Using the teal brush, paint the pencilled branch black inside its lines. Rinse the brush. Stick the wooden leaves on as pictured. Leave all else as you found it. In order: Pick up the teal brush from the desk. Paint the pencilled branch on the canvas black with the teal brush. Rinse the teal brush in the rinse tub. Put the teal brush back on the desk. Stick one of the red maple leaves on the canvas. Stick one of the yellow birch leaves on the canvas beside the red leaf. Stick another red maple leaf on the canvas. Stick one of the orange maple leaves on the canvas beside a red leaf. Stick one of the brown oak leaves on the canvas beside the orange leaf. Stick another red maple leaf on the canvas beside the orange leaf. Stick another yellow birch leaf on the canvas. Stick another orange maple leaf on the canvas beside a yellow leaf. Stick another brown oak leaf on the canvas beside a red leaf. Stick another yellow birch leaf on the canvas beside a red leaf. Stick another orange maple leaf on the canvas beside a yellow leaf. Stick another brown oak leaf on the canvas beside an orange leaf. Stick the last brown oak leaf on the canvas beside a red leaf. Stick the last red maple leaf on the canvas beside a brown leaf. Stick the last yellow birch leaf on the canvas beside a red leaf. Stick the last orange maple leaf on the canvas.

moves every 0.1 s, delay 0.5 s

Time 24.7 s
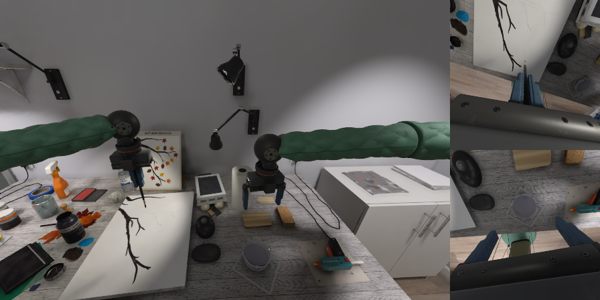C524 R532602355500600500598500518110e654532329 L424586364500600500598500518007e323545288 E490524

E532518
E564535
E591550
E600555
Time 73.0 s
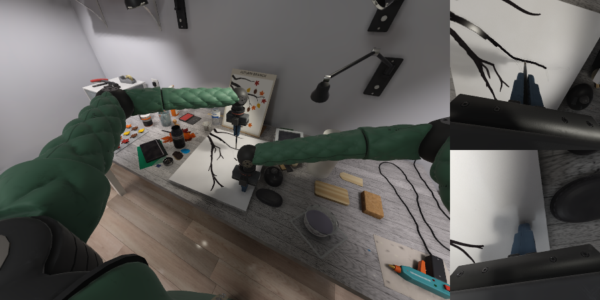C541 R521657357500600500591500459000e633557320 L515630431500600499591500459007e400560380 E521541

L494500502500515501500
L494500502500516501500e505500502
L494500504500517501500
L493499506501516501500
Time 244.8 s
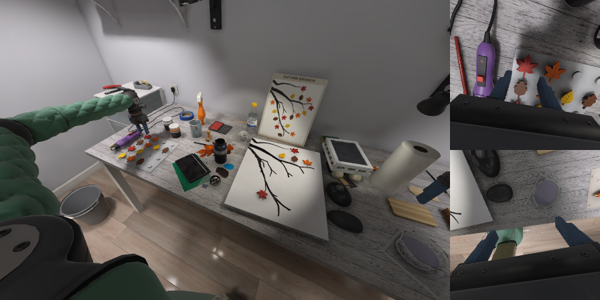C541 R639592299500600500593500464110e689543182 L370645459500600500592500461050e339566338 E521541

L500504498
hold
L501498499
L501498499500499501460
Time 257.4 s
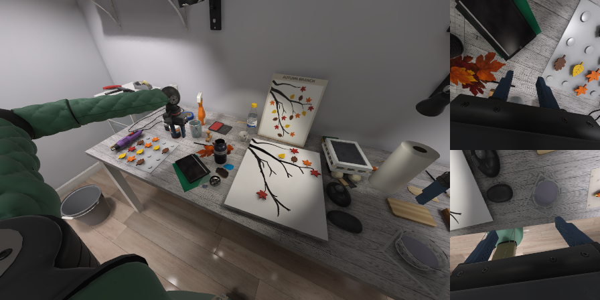C541 R639592299500600500593500464110e689543182 L435627424500600500404500528045e341561342 E521541

L455521509501503500500
L464516506500502500500
L474511504500502500500
L487505502
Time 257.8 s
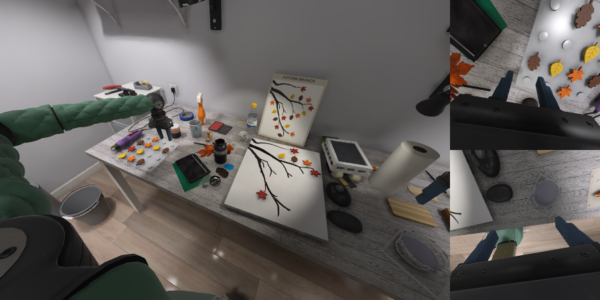C541 R639592299500600500593500464110e689543183 L414636428500600499405501533045e335561333 E521541

hold
hold
hold
L501505499
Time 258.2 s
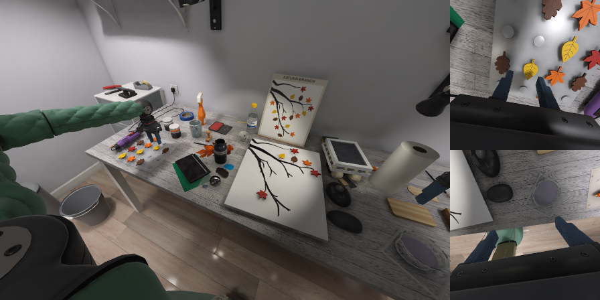C541 R639592299500600500593500464110e689543183 L397644433500600500407500536045e331561328 E521541

L501513499500501501500
L501516499
L501514499501501500500
L500512498
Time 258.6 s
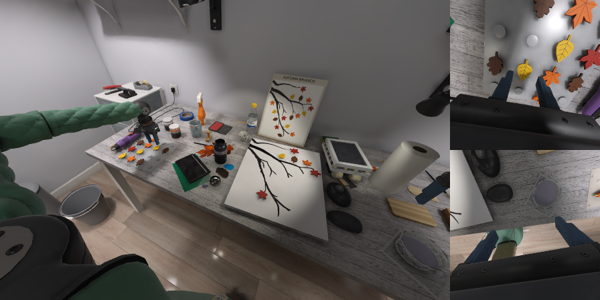C541 R639592299500600500593500464110e689543183 L395645433500600500407500537045e331561327 E521541

L500509498
L500504499500500500500
hold
hold
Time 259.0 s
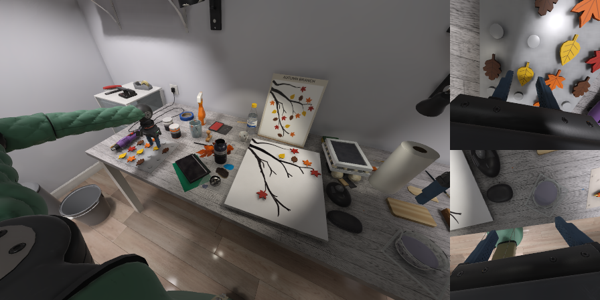C541 R639592299500600500593500464110e689543183 L395651433500600500408500538045e332563328 E521541

L501498499500500500460
L501498499500500500460
L500498499500500500460
L500498499500500500460
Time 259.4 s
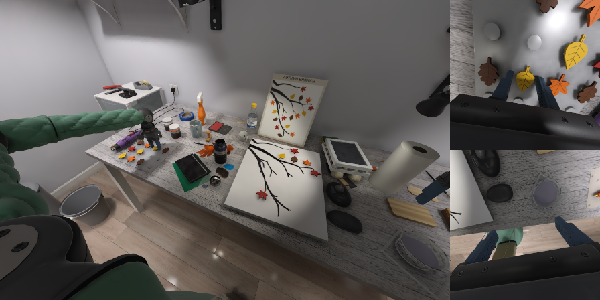C541 R639592299500600500593500464110e689543183 L395655433500600500408500538045e332564329 E521541

L500498499500500500490
L500498499500500500490
L500498499500500500490
hold
hold
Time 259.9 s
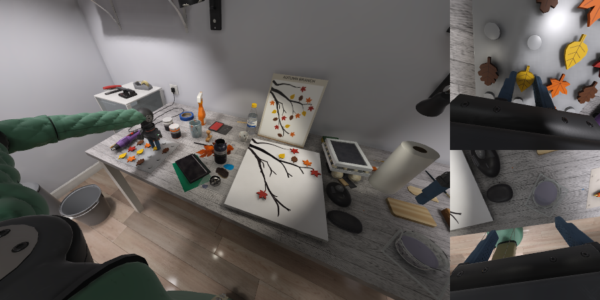C541 R639592299500600500593500464110e689543183 L395655433500600500408500538033e332564329 E521541

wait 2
L501487498501498500500
L505476496501494500500
L517473486500489500500
L531477476499485500500
L539482471500483500500
L542485469500482500500e502497504
L542488469499481500500e505498508
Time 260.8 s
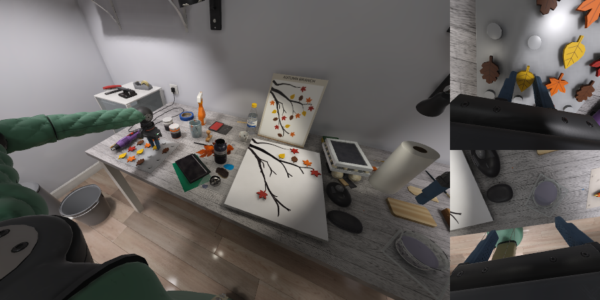C541 R639592299500600500593500464110e689543182 L395652432500600500407500536033e332563328 E521541

L542489471499482500500e507501511
L542491472500482500500e509503513
L543492473500481500500e511503516
L543495473499481500500
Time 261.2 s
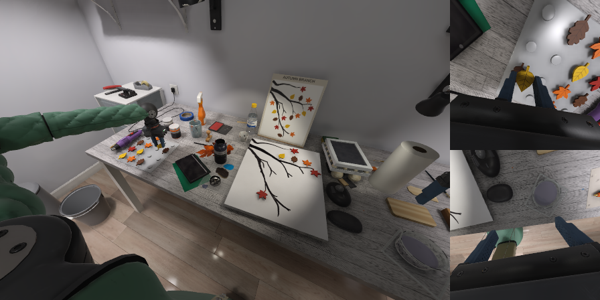C541 R639592299500600500593500464110e689543183 L409644422500600501401500514033e330562327 E521541

L543496474500482500500
L542496476500482499500
L542497476500482499500
L543498476500482500500
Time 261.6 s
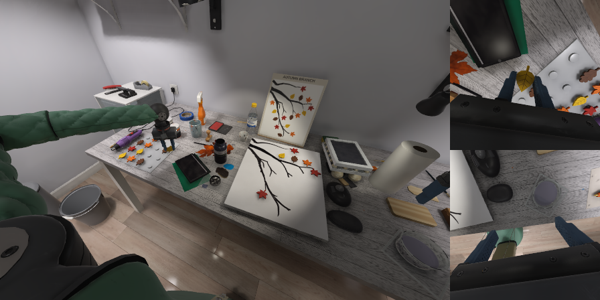C541 R639592299500600500593500464110e689543183 L427639410499600500401500485033e332561329 E521541

L542499477500482500500
L543499477500482500500e524505527
L542499477500482500500
L543498477500481499500
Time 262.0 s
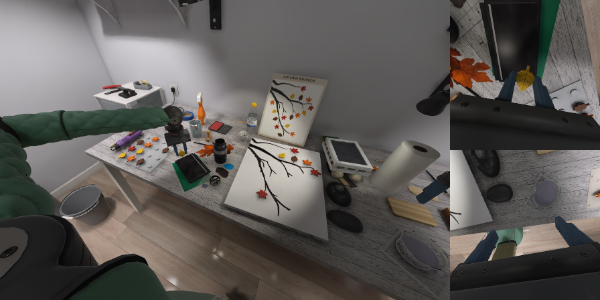C541 R639592299500600500593500464110e689543183 L446638399500600500409500458033e337562336 E521541

L541500479499482499500
L543500480499482500500
L542500483500481500500
L541501487500482500500e538509527
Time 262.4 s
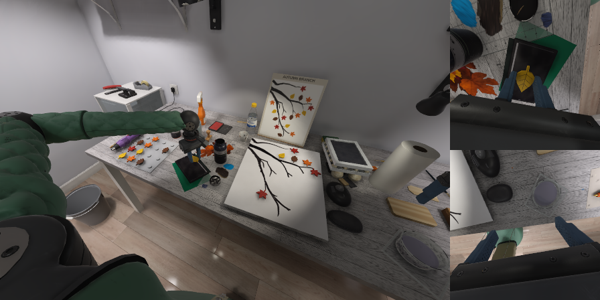C541 R639592299500600500593500464110e689543183 L465638389499600500424500435033e345565346 E521541

L541502491500482499500e541509526
L542503495500482499500e542510525
L542504498500482499500
L542504501500482500500
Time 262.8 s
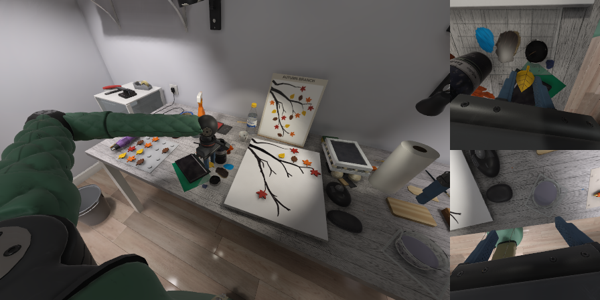C541 R639592299500600500593500464110e689543183 L484638380499600500445499417033e358570357 E521541

L542505504500482500500
L542506508501482500500
L542507512501482499500
L541507515500482499500
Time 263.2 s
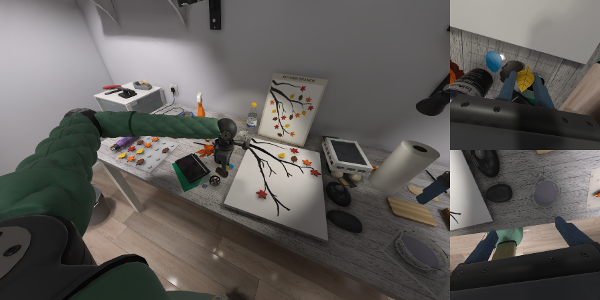C541 R639592299500600500593500464110e688543183 L502640377500600499470499405033e375574368 E521541

L539507516500482500500e543508512
L532506513501486500500e537507509
L522503509501491499500e525507505
L510501504500495499500
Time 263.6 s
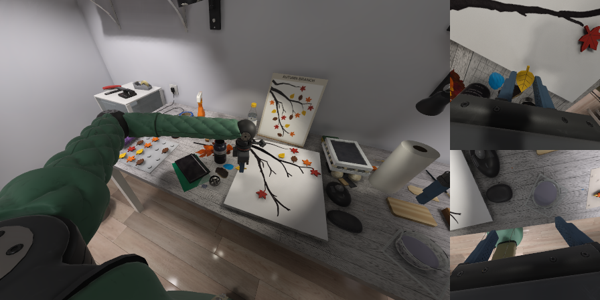C541 R639592299500600500593500464110e688543182 L521643379499600500497500400033e393579376 E521541

hold
hold
hold
L499499500
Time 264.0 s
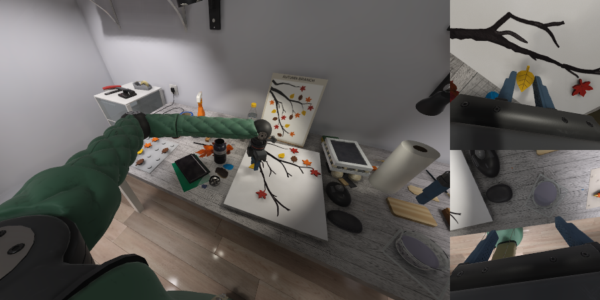C541 R638592298500600500593500464110e688543182 L537646385499600499521500402033e410583381 E521541

hold
L498499500
L497500500
hold
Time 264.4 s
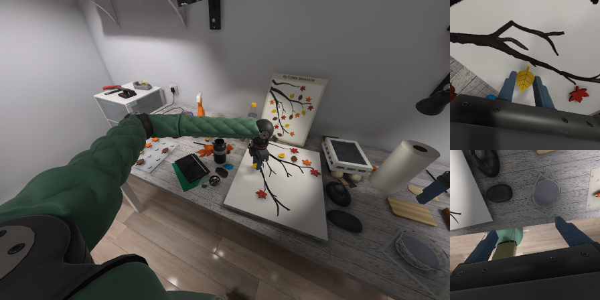C541 R638592298500600500593500464110e688543182 L539646386500600499524499403033e413583381 E521541

hold
hold
L499505500501500500500
L499511500
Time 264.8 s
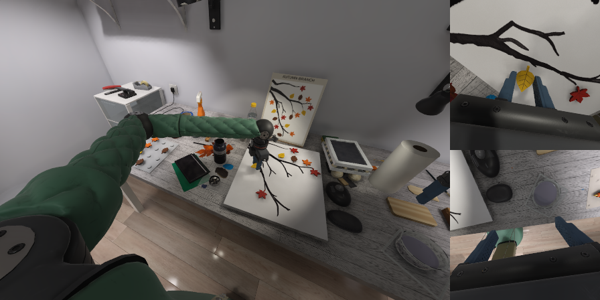C541 R638592298500600500593500464110e688543182 L539647386500600499523499403033e412583381 E521541

L499512500500499500500
L499509500
L499507500
L499505499
hold
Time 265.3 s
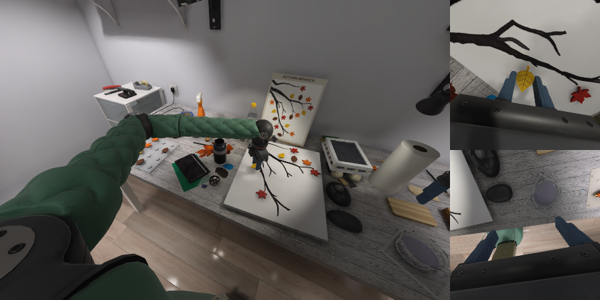C541 R638592298500600500593500464110e688543182 L538647387500600500523500403033e412584381 E521541

L499502499
hold
hold
L499501499
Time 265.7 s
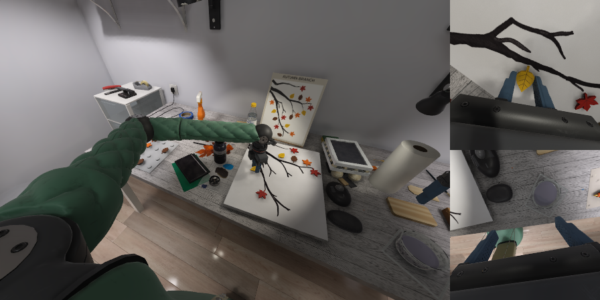C541 R638592298500600500593500464110e688543182 L538653387500600500524500403033e413587381 E521541

L499500499500500500510
hold
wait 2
L499497500
L499493500
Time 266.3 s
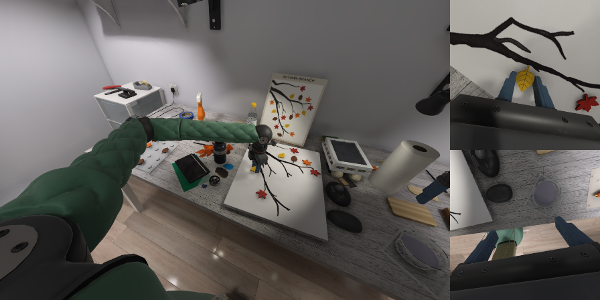C541 R639592299500600500593500464110e688543183 L538653387500600500524500403033e413587381 E521541

L498487499500500499508
L491480496500496500500
L481476493500493500500
L466480487500492500500e471490494
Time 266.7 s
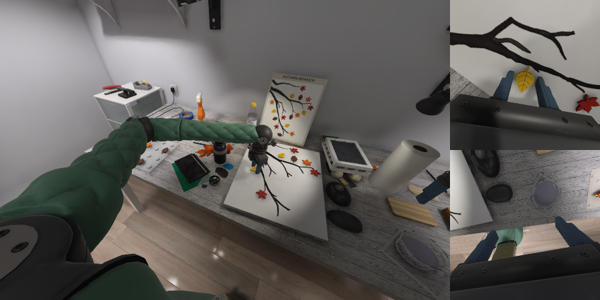C541 R638592298500600500593500464110e688543182 L538653387500600500524500403043e413587381 E521541

L454486482500493500500e459491489
L449489481500494500500e454494485
L447491483500494500500e453494482
L447491488499493500500e452491480
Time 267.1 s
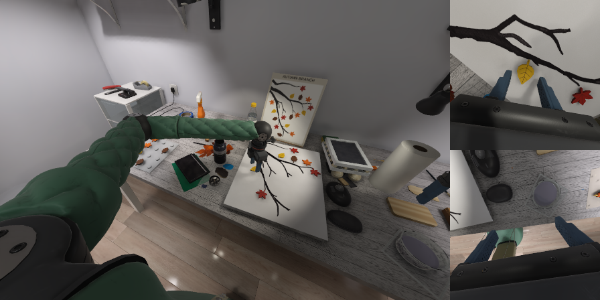C541 R638592298500600500593500464110e688543182 L536647386500600500528500404051e411585381 E521541

L446492494499492500500
L445494500500492500500
L445495505500493500500
L446495510499492501500
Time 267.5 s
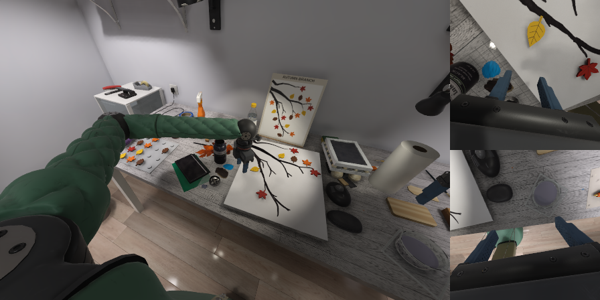C541 R639592298500600500593500464110e688543182 L517642379500600501538501407051e393581376 E521541

L446496515499492501500
L448498518500492500500e463486471
L448499521500492500500
L450498522500492500500
